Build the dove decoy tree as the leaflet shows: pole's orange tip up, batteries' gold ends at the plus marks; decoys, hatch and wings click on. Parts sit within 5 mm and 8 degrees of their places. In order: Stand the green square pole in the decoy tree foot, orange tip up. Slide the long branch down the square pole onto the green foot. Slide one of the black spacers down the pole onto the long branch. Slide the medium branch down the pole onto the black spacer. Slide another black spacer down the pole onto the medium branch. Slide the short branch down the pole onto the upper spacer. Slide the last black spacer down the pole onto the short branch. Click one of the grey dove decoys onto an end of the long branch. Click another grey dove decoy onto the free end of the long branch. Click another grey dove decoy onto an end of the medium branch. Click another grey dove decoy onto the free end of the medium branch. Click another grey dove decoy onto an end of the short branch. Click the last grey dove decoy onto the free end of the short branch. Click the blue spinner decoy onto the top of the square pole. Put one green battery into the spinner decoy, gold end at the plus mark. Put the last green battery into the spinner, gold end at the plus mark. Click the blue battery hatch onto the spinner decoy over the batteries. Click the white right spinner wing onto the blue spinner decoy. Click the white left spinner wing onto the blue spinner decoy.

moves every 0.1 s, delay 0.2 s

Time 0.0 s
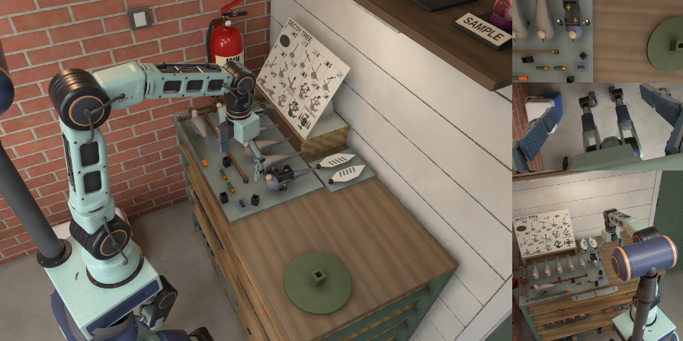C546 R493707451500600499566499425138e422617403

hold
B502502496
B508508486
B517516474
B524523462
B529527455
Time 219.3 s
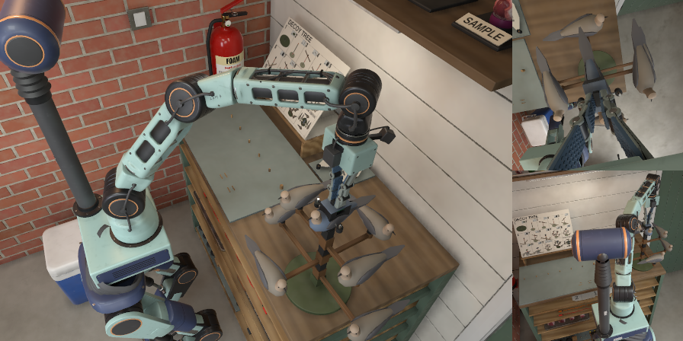C546 R551679398499600498549499413011e471633427

R499498500
hold
hold
R499503500
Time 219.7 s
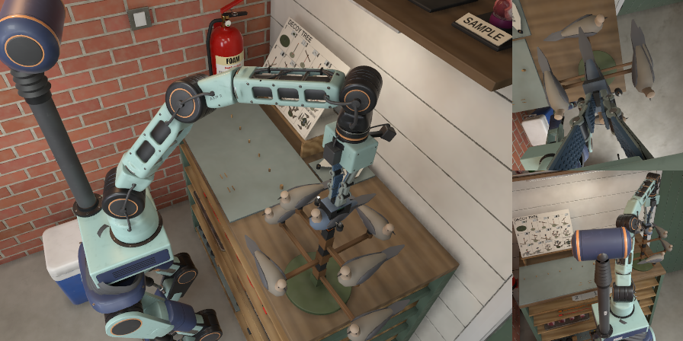C546 R550678398499600498549499413011e471633427

R499506500499500501500
R500504500
R500501500499500501513
R499500499
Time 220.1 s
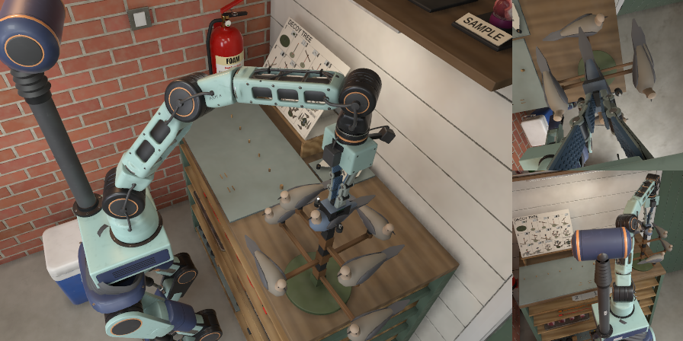C546 R550680398500600498549498413011e470632427

hold
hold
hold
hold
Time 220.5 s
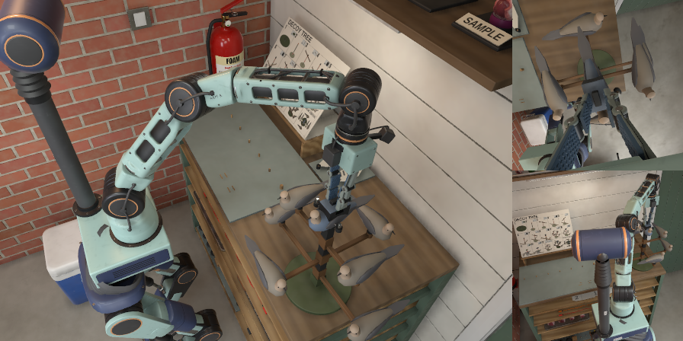C546 R550680398499600497549498413024e470632427

R501490501
R503481503500500500508
R509484511
R515494519
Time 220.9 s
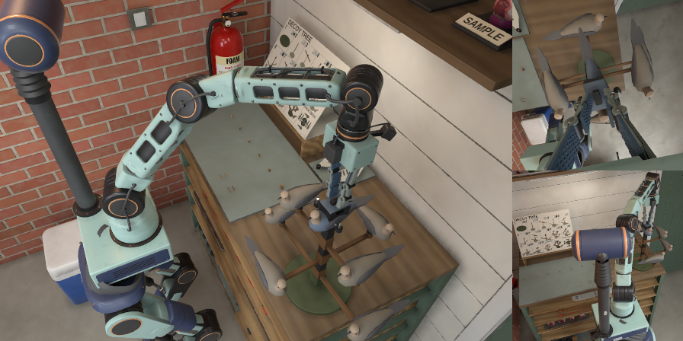C546 R551676399499600497549498413024e472634426

R521507530501501500500
R523517537
R521523539
R519526539
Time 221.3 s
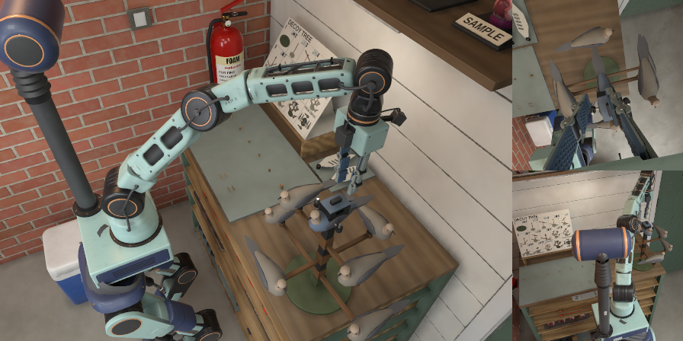C546 R559678411499600498549499413032e480640428

R517528539500501499500
R515529538
R513529538
R511530537501501500500
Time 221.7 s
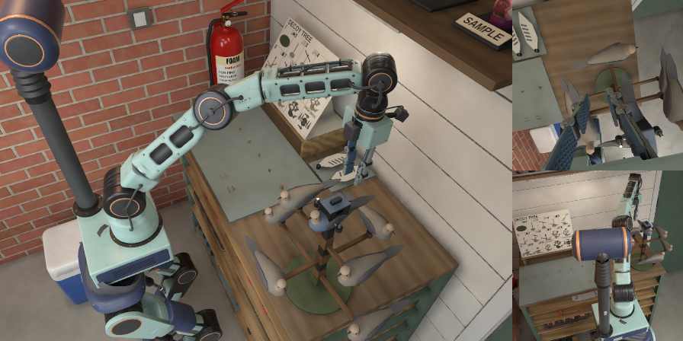C546 R567691430499600497548498412032e483644436

R510532539e504511521
R509533538e501511522
R507533537
R506533538501501499500
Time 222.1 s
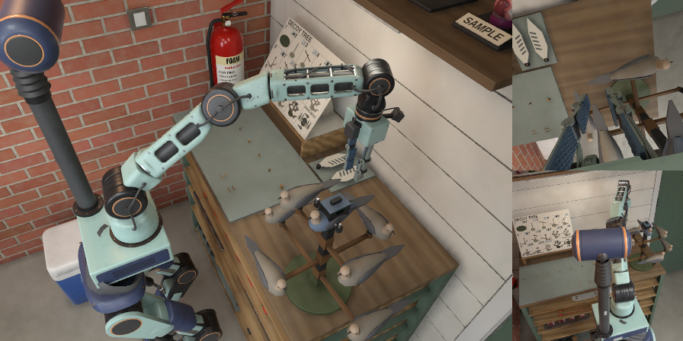C546 R571704445499600498547498412032e485649445

R504534539
R503534538
R502536537
R501536537
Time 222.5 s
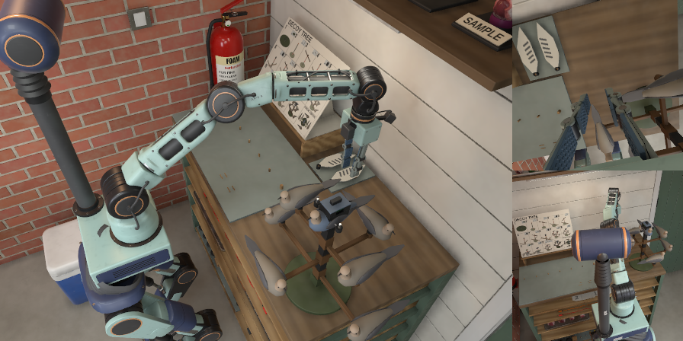C546 R573719461500600498546499411032e486654453

R499535536501501500500
R497536534
R497538534
R496539534
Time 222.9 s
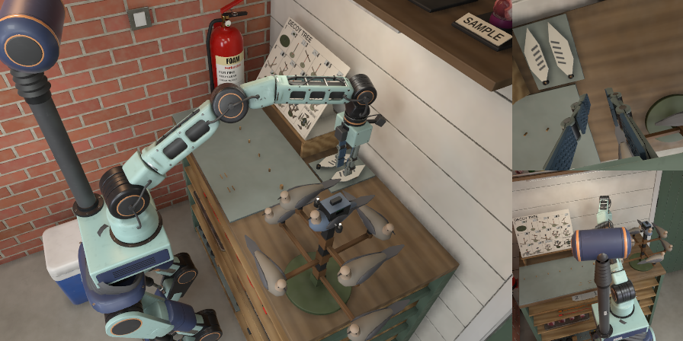C546 R573735477500600499545499411032e487661461

R495539530500501499500
R494540527e497516519
R495533520e498514515
R497525511
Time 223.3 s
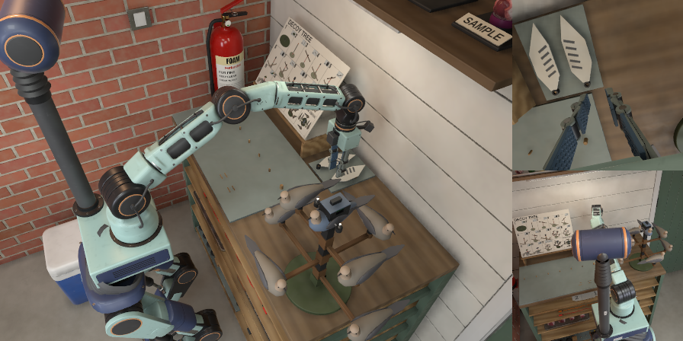C546 R571753491500600499545499411032e487669469

R498514504
hold
hold
hold
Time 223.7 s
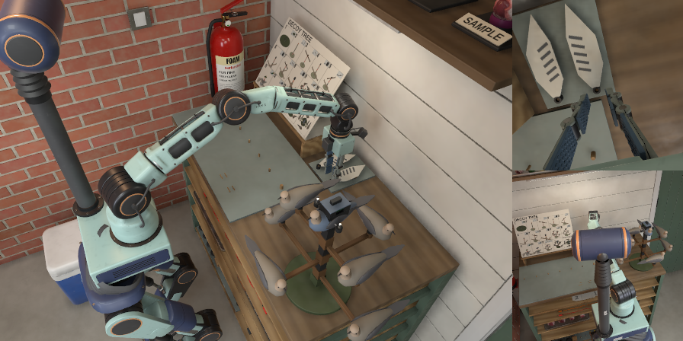C546 R570760494500600499545499411032e487671471

R500510500
R500520501500501500500
R500522501
R500517500
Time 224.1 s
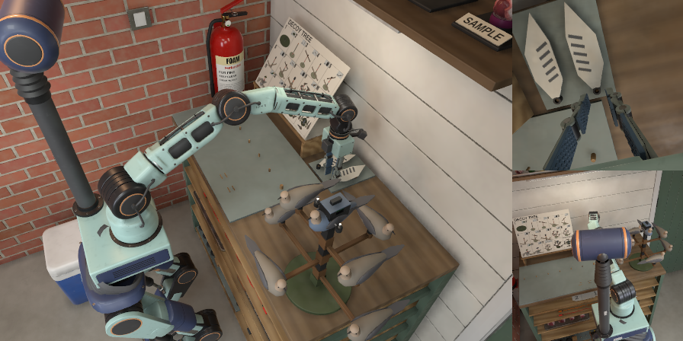C546 R570764494500600499544499410032e487673471

R500509499
hold
R500500500
hold
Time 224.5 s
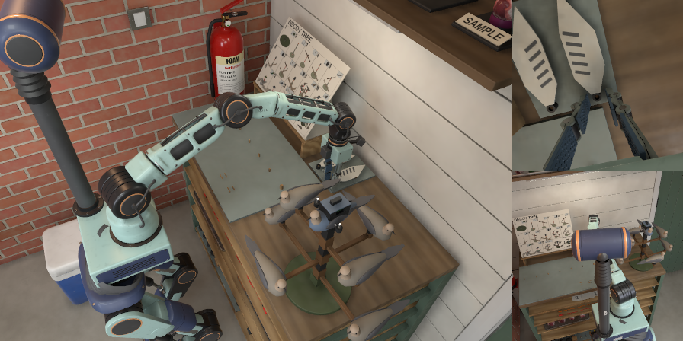C546 R570768494500600499544499410032e488675472

R500500500500500500468
hold
hold
hold
hold
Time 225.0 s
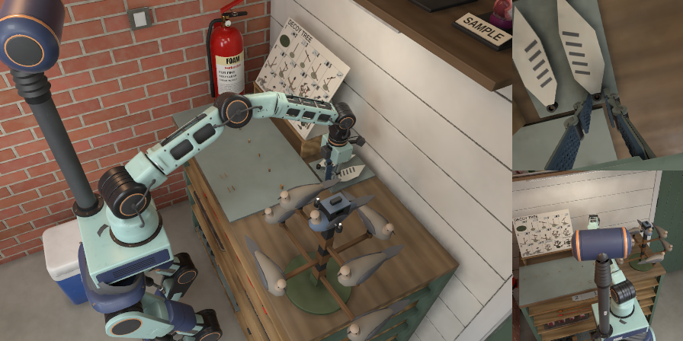C546 R570768494501600499544499410016e488675472

hold
hold
hold
hold
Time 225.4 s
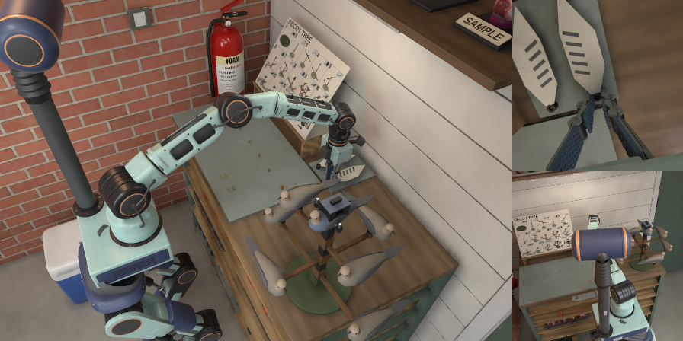C546 R570768494501600499544499410015e488675472

hold
R500486500
R500471498500502500500
R499458492500507500500
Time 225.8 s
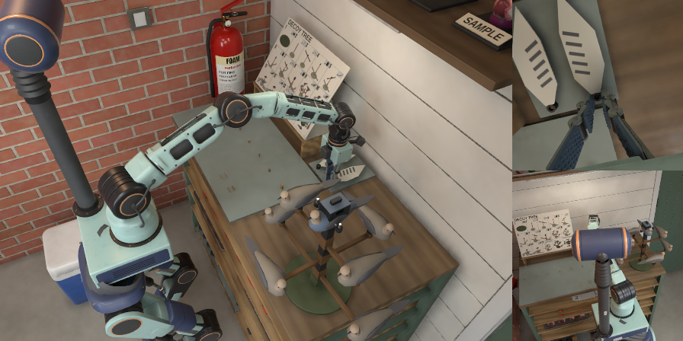C546 R570766494501600499544499410015e487674472

R497454485500511500500
R496452478500513500500
R494453473500513501500e489474491
R494455470500513501500
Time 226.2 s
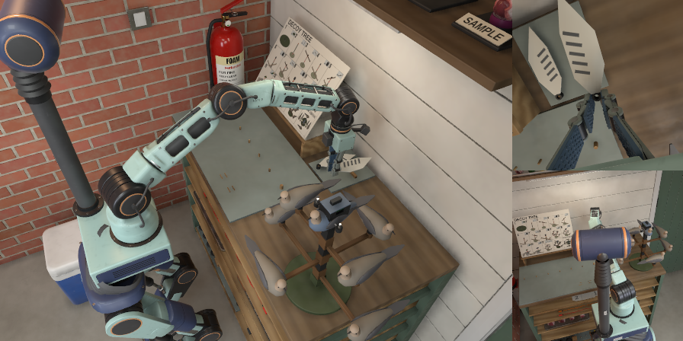C546 R569747488501600499530499405015e483662468

R493458470500512501500
R493459467499512500500
R492458466499513500500
R490460465500513501500
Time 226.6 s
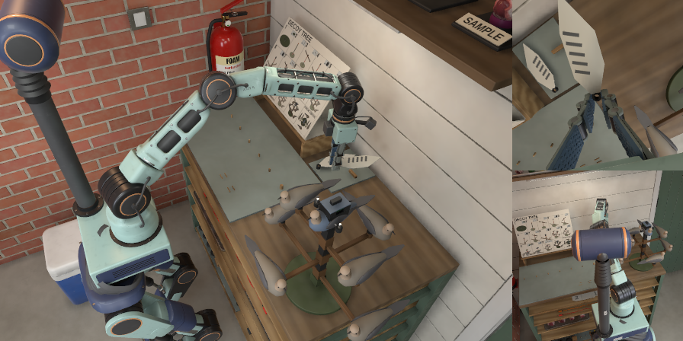C546 R566727474501600499511499401015e478651463

R490463465500513501500
R489462464500513500500
R487462464499512500500
R487464463499513501500
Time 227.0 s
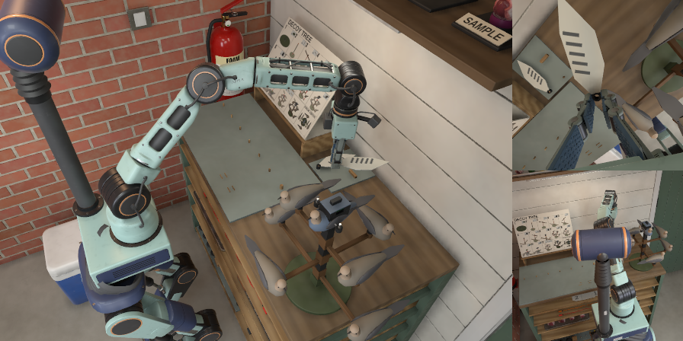C546 R561710459501600500491500400015e472641456

R487465462500513501500e491488487
R486466462500513500500
R484466463500513500500
R484467460499514501500
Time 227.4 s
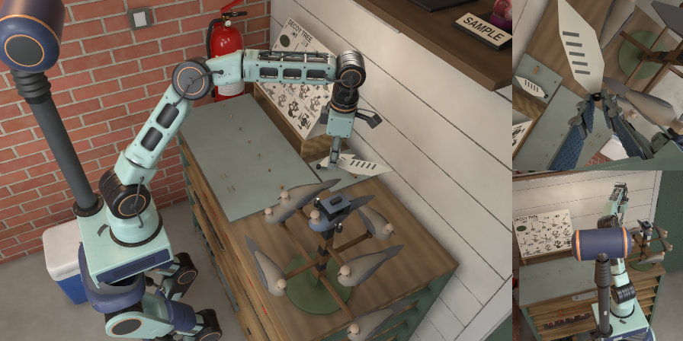C546 R555694442501600500471500404015e467635450

R485469459499514501500
R485471460500515501500
R485471458500515500500
R487473455500516500500
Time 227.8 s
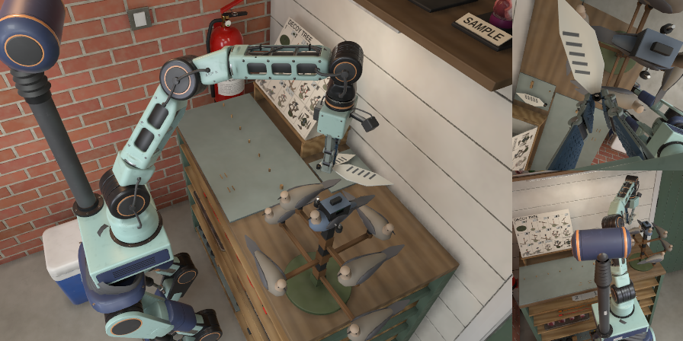C546 R547678422500600499448500415015e464630442

R491477453500517500500
R498484453499517501500
R504491454499518501500
R513505457500518500500
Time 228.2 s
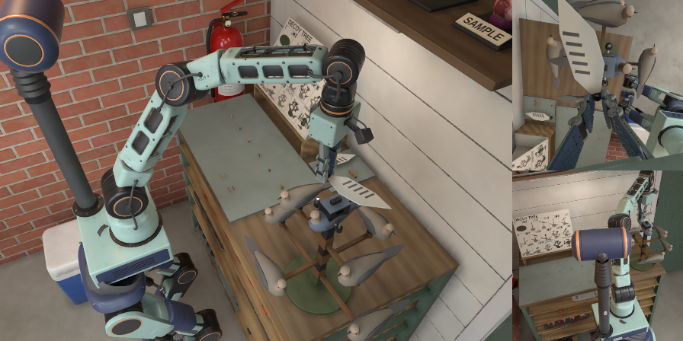C546 R544669404500600499430500428015e467630434

R518517465500516500500
R517524477499513500500
R511524489499508499500e508507503
R504514497e502502507
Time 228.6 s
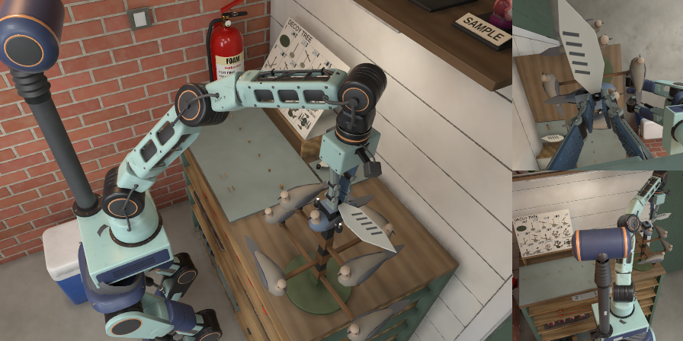C546 R550675388499600499415499448015e477638425

hold
R500500500500500500500
hold
R500502501
R500509501499500499500
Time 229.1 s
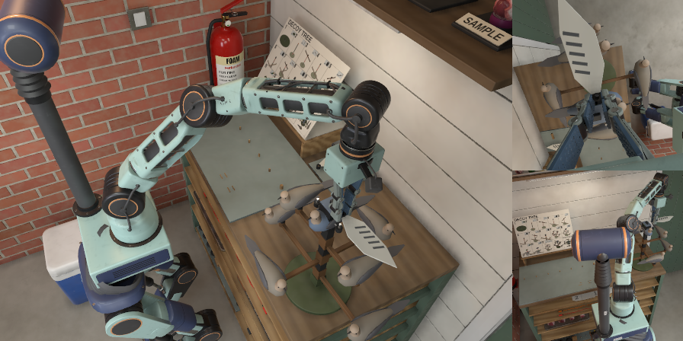C546 R551678387500600499413499450015e478638426

R501516500
R500517500
R500515499
R500513500
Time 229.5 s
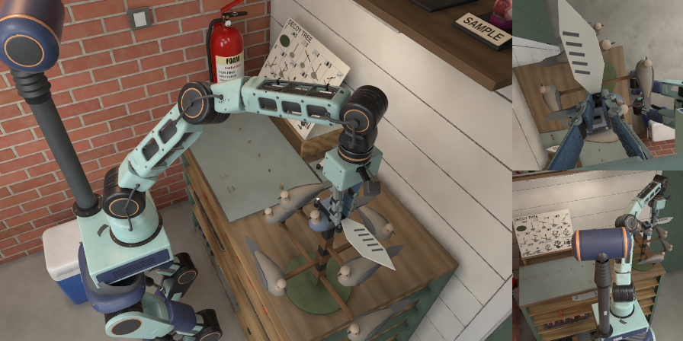C546 R551683388501600498413500450015e476637429

R500515501
R500515500
R501519501
R502519502
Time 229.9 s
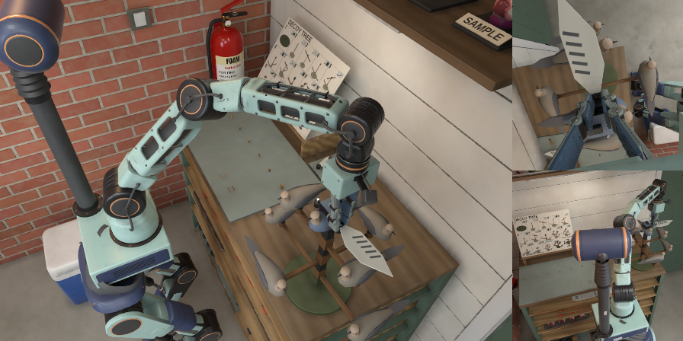C546 R551688387502600497413500450015e475636431

R501517503501500502500
R501508503
R502500503
R502495502
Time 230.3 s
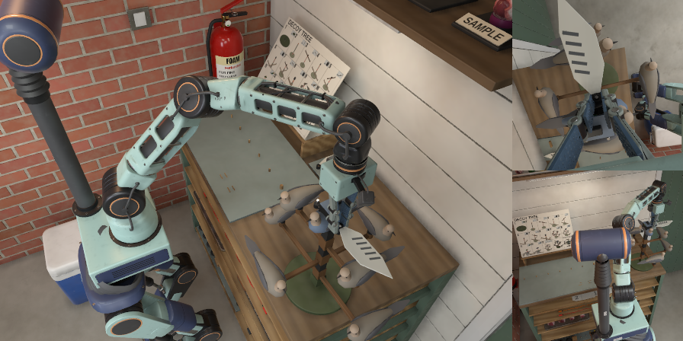C546 R551689387503600496413500450015e475636432

R500490500
R499490499
R499495500
hold
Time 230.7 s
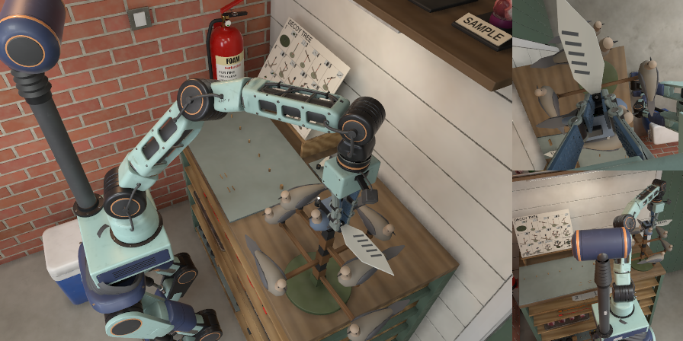C546 R551686388501600498413499450015e476637430

hold
hold
R500504499
R499509499501501499500
